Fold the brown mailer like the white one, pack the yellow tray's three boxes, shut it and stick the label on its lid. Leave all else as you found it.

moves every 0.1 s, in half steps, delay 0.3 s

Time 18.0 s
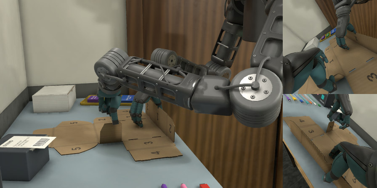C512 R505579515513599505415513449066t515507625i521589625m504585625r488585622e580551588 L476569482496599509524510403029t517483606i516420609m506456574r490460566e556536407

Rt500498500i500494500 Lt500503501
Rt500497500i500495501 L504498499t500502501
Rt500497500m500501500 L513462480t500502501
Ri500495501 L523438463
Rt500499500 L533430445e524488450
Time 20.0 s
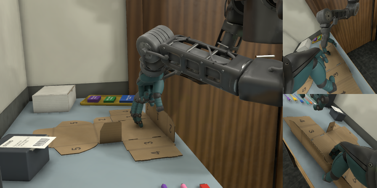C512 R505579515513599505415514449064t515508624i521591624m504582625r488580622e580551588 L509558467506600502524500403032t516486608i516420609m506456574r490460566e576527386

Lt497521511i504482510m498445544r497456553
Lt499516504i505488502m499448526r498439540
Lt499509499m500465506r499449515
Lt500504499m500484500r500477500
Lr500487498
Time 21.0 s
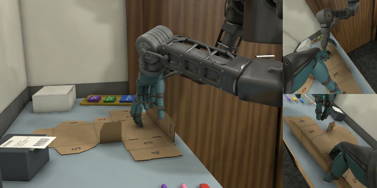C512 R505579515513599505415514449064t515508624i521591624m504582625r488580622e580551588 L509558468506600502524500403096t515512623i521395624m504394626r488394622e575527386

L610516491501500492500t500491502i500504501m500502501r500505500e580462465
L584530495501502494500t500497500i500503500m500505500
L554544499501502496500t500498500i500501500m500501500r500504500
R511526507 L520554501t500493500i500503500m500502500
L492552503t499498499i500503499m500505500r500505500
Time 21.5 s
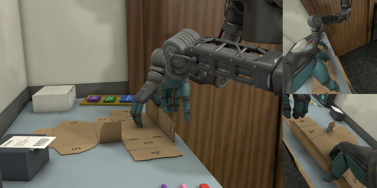C512 R505579515513599504415513449064t515507624i521590624m504582625r488580622e580551588 L529560466511599503524500403087t515503625i521402626m504399625r488401622e591520379

L456534504t499498499m500505500
L430512505t500499500i500503500m500505500r500505500
L422502519t500498500i500505500m500505500
Rt500498500i500498501m500506500r500509500 L426500534500498498500t500495500i500505500m500505500r499504500
R513526506t500501500i500496501m500500501r500499500 L441500554t500497500i500504500m500505500r499503500
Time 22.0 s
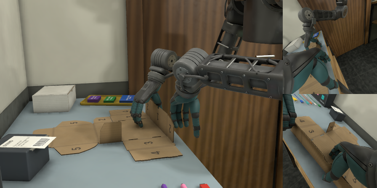C512 R505579515513599504415513449064t515507624i521590624m504582625r488580622e580551588 L532572466513599503523500403076t515497624i521407625m504405625r488408622e594522380

L456500566t500496500i500505500m499505500r499505500
L477502570t500499500i500501500m499500500
L493500566t500493500i500502500m500502500r500505500
L503490552t501486499i500506500m500504499e481522537
L505476534t501486499m500505500r500504500
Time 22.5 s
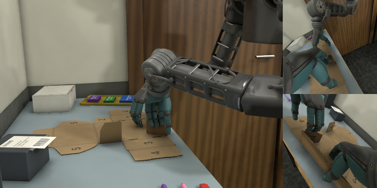C512 R505579515513599504415513449063t515507624i521589625m504582625r488581622e580552588 L514572476514599503524500403063t515493625i521416626m504414625r488414622e578534392

L498458516t501483497i500510499m500508499r500505500
L484446500t501484497i500511498m500510499r500508500
L451456484t500486497i500511498m500510499r500508500
L423478470502500498500t500490498i500509499m500508500r500508500
L406492462501500496500t500493498i500507499m500507499r500506500
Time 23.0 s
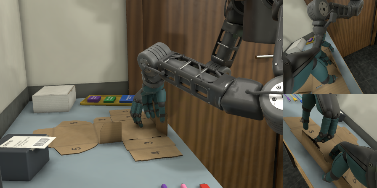C512 R505579515512599504415513449063t515508624i521589625m504582625r488579622e580551588 L513567488514599503524500403039t516476623i520424625m504420625r487421622e571538400

L404496462501500496500t499508504i501499502m500507501r500505500
L408506464t499509504i501499502m500503501r500506500
L417518467502500498500t499506503i500505501m500507501r500506500
L449542479t500499501i500504500m500504500r500506500
L481560492t500497500i500505500m500505500r500506500
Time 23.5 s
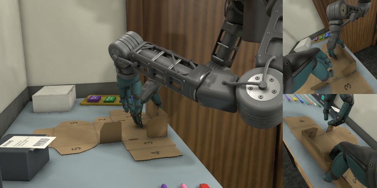C512 R505579515512599504415513449063t515508624i521589625m504582625r488579622e581551588 L493561480516599504524500403012t516462621i521437624m504434624r487432622e558535403

L500558498t500496500i500503500m500504500
L504538499t500498500i500501500m500501500
L502518500t500492498i500504499m500502499
L504508501t500498500i500502500m500501500
Lt500492497i500505498m500503499
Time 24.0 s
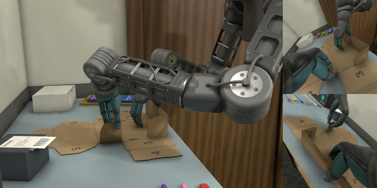C512 R505579515512599504415513449063t515508624i521589625m504582625r488579622e580551588 L480571475517598504523500403010t515466624i521441625m504441625r487441622e553534408

Lt500499500i500501500m501500500r500505500
Lt501492497i500504498m500502499
Lt502486495i499508497m500504499
Lt502484494i499509497r501504498
Lm500503499r501505498
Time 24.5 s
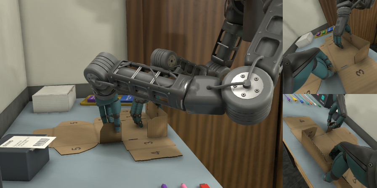C512 R505579515512599504415513449063t515508624i521589625m504582625r488579622e580551588 L480573475517598504523500403002t515460623i521445624m504443624r487443622e553535408

Lm500504498
Li500509496
Lt502485494
hold
hold
hold
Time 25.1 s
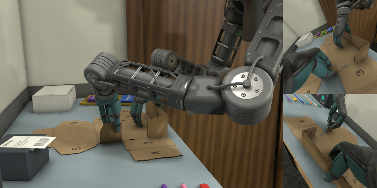C512 R505579515512599504415513449063t515508624i521589625m504582625r488579622e580551588 L480573476517598504523500403000t515459623i521446624m504445624r487445622e553535408

hold
L506502501
hold
L506502499
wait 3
L519500506496500513500
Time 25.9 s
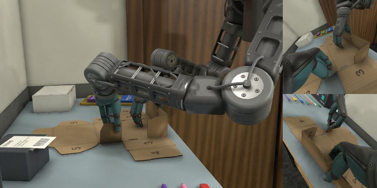C512 R505579515513599504415513449063t515508624i521589625m504582625r488579622e580551588 L480573476517599504523500403000t515459623i522446624m504445624r487445622e554535408

L530498510492498527500
L538500513490498534500
L540504513491500536500
L540508513490502534500e555510476
L542512513492502533500
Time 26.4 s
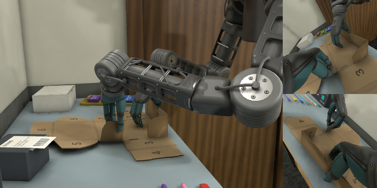C512 R505579515513599504415513449062t515508624i521588625m504581625r488579622e581551588 L482573476507600502524500403000t515459623i522446624m504445624r487445622e557535405

L542518513492500533500
L542522511492500533500
L540526509490500534500
L538530509490500532500
L533534508490500532500t506484494i499508497m501503499
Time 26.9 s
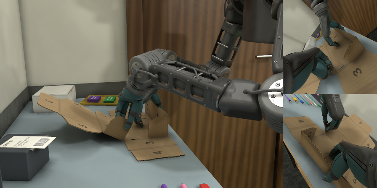C512 R505579515513599504415513449061t515508624i521587625m504580625r488579622e581551588 L489573479471596493524500403000t513459623i521447624m504445624r488446622e571537399

L531536506492500531500
L529540506492500533500
L525540505490500532500
L521538503492500527500
L514534500495500521500
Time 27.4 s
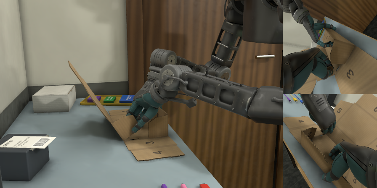C512 R505579515513599504415513449061t515508624i521587625m504581625r488579622e581551588 L494576480443581487524501403000t513459623i521446624m504446624r488446622e585539397

L510526499495500511500t507485494
hold
L508520497498500500500t503485494
hold
hold
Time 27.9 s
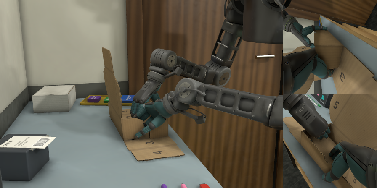C512 R505579515513599504415513449061t515508624i521587625m504580625r488579622e581551588 L496580481429569483524500403000t514459623i521446624m505446624r488446622e597542401

L508522497
R515524508t500501500m500502500
R519506510t500496501i500503502m500507501r500506501
R524482511507498491500t500487500i500511501m500517501r500515501
R520446511505486493500t500481499i500515499m500522500r500525500
R508414513504472497500m500518499r500520499
R495416525502464500500r500512498
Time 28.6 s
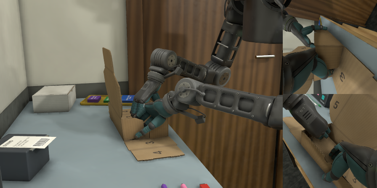C512 R506578515514599505415514449065t515507625i521591625m504583625r488580622e581551588 L496580481430569484523501403000t514459623i521446624m505446624r488446622e596542400

R485436538499462504500r500504499
R473460552497464508500
R464478561495466511500
R461490568494466513500
R457494570494466515500
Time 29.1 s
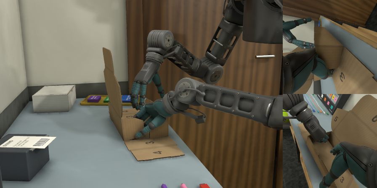C512 R506561521512599510430515430096t515488623i521606624m504606625r488606622e572547593 L496580481430569483523501403000t514459623i521446624m505446624r488446622e596542400

R457496570494466515500
R455496571494466515500
R455494573494466515500
R455494571494466515500
R455496569494466515500
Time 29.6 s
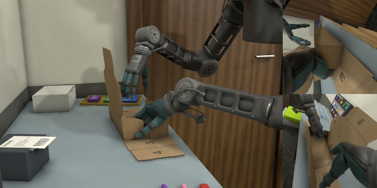C512 R494557538496600507454504411096t515488623i521606624m504607625r488607622e571541606 L496580481430569484523501403000t514459623i521446624m505446624r488446622e596542400

R454498567494466517500
R449504555496466517500
R441512542500464514500
R432520523504464514500
R429526512506466513500
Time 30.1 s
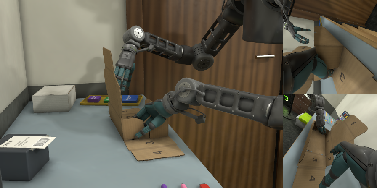C512 R480555556481598498484495401096t515488623i521606624m504607625r488607622e569534615 L496580481430569483523501403000t514459623i521446624m505446624r488446622e596542400

R431534499508466515500
R440540492508470513500
R477550479505480507500
R518552471
R562540484
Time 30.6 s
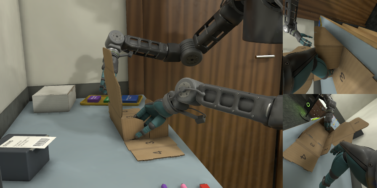C512 R462561561470595492516497401096t515488623i521606624m504607625r488607622e554528609 L496580481430569483524501403000t514459623i521446624m505446624r488446622e596542400

R584516495
R586504482
R575502454500500500500
R553504430i500501500
R536504421
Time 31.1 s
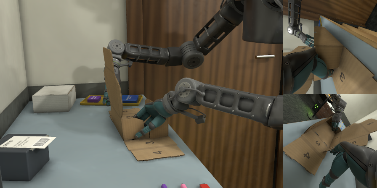C512 R467570557467594492525500403096t515488623i521605624m504607625r488607622e558532608 L496580481430569483523501403000t514459623i521446624m505446624r488446622e596542400

R520502423m500501500
R514496436e490514467
R511470462501500492500r499503499
R517444492504500483500r499503499
R532442528507500477500r499503499 L506524497
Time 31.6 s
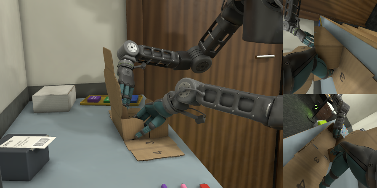C512 R479570540467594492524500403096t515488623i521604625m504606625r488604622e564537607 L496580481430569483523501403000t514459623i521446624m505446624r488446622e596542400

R554458553508500471500r500501500
R570480573508500469500
R575492581506500469500r500499500
R578500584506500469500r500499500
R575504581508500471500
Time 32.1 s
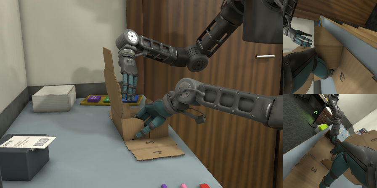C512 R487559541482598496524500403096t515488623i521604625m504607625r487608621e561535607 L496580481430569484523501403000t514459623i521446624m505446624r488446622e596542400

R568520572506500473500
R554538559505500477500
R518552530504500485500
R480556499
R449538468
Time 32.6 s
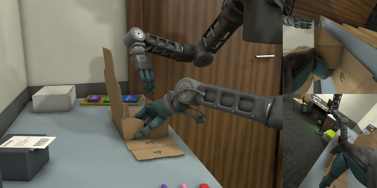C512 R506560562507600502525500403096t515488623i521604625m504607625r487607621e571532620 L496580481430569484523501403000t514459623i521446624m505446624r488446622e596542400

R437514452
R445502435
R465500422
R495502418r499501500
R516498423
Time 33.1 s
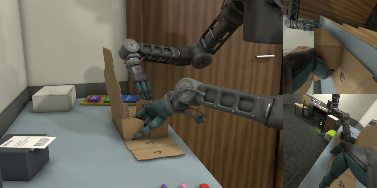C512 R500570560514599503525500403096t515488623i521604625m504607625r488606621e565533614 L496580481430569484524501403000t514459623i521446624m505446624r488446622e596542400

R525484444
R518466469i501506498
R499452508498500500500
R481448541494500501500i502505499
R467464573488502504500i501501500
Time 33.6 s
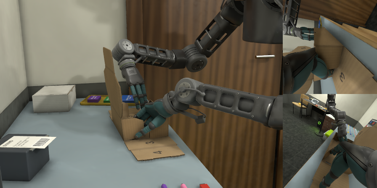C512 R497569542514599503525500403096t515488623i520602625m504606626r487607621e559535604 L496580481430569484523501403000t514459623i521446624m505446624r488446622e596542400

R460484590486502504500i500499500
R457496599486502504500
R455496599484500504500
R457500601484500504500
R459506598486502504500
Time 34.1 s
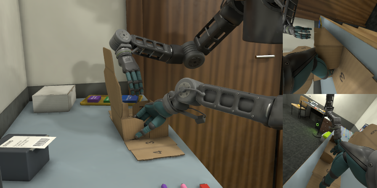C512 R492559553511599496524494403096t515488623i522607624m504606626r487607621e557531609 L496580481430569484523501403000t514459623i521446624m505446624r488446622e596542400

R469520587497502506500
R478530574507500507500 L507522495499500504500
R484540565513500508500 L507522493507500505500
R489544556513500508500 L507522493517500508500
R497532535509500505500 L509522491521500509500
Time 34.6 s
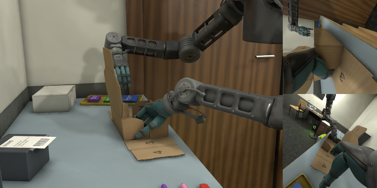C512 R480560577507599485523484404096t515488623i521606624m504606626r487607621e555525614 L496580481430569484523501403000t514459623i521446624m505446624r488446622e596542400

L509522491523500509500
L507522491523500509500
L507522493521500509500
L505522495513500508500
L506522497
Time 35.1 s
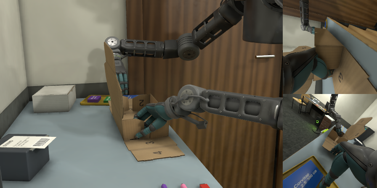C512 R476567589502600493524492403096t515488623i521606624m504606626r487607622e554523616 L497580481427568494523517404000t514459623i521446624m505446624r488446622e600540397

hold
hold
hold
hold
R504502503
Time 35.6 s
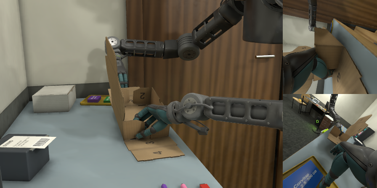C512 R477567589502600493524493403096t515488623i521606624m504606626r487607621e554523616 L497580480425567502523528407000t514459623i521446624m505446624r488446622e602538396

R506502503
hold
hold
hold
hold
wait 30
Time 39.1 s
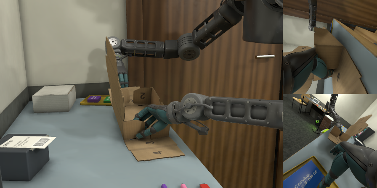C512 R477568589502600493524493403096t515488623i521606624m504606626r487607622e554523616 L497580480425567502523528407000t514459623i521446624m505446624r488446622e602538396

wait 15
R511508474490500497500 Lt504481492i499511496m500504499
R518514451479500495500 Lt505471485i499517492m500507497r501505498
R518506451483500496500 Lt506470484
R512490468 L504524499498498502500t506470484i498518491m500508496
R509480477 L506526499490498499500i496517492
R509478479t500502500i500498501m500498499r500497500 L506524499482500498500
R511478474t500502501 L504524501475500497500
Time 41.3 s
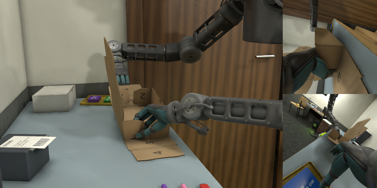C512 R479569581504599483524483404096t515488623i521606624m504606626r487607622e556526614 L497580480425566502522528407000t514458623i523447624m504446624r488446622e602538396

R512480470t500503501i500496501m500496499r500496500 L506526501471500494500
R513484462 L506528501467500492500
R513486450t500503501i500498501m500499500r500497500 L506528501467500492500
R516484435492500503500t500508501i500496501m500499500 L506528499477498493500
R516482421487498508500t500512502i500493502m500498501r500497500
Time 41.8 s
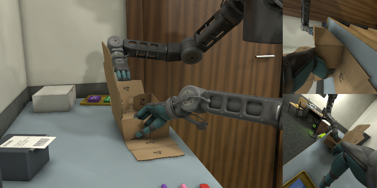C512 R481563575504598483524483404096t515490624i521603625m504602625r487604622e557527614 L496580481427567492523513404000t515458623i524447625m504446624r488446622e600540398

R517484415485498510500t501518502i500490502m500496501
R515486413485498512500t501516501i500491501m500495500r500497500
R513494414488500514500t501516500i499490500m500495500
R513504414490500515500t500509499r500497500
R511522416494500519500t500508498i500494499m500496500
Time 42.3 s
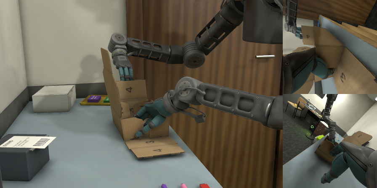C512 R484558557499597476525477406077t515504626i521595627m504597626r487599621e559532610 L496580482429568482524499403000t515459623i524447624m504447624r488447622e596543401

R510538424501502522500t499484498i501506498m500501499r500495500
R508544440509504521500i501509499
R509546458513504518500t499490499i500508499m500497500r500492500
R507542475516504516500t500497499i500505499m500498500r500497500
R506536485516506512500t500502500i500498499m500496500r500496500
